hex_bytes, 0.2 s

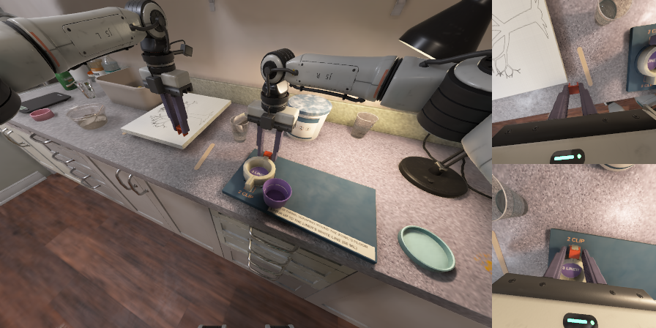R 71 362 407, 0 100 0, 89 0 -46, 40. L -208 288 455, 0 100 -1, 89 0 -46, 24. Base. Head 0 45. Camera 414, 0 71 71, 100 0 0

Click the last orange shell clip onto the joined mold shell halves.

7FF8027BA800800800B017F7861802800800800FF7800800800800800
